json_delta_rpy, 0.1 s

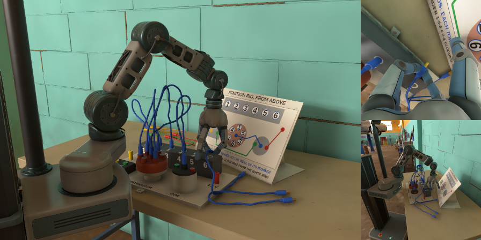R 536 148 72, -8 -5 -100, 50 -86 0, 8, tips 0 -12 155, 98 0 156, 0 15 157, -98 0 156. Base. Camera -78 -905 529, 41 87 -27, 90 -43 -2

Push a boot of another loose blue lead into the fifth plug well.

{"arm": {"position": {"x": -1.1, "y": -0.5, "z": -3.0}, "grip": 0.00}}
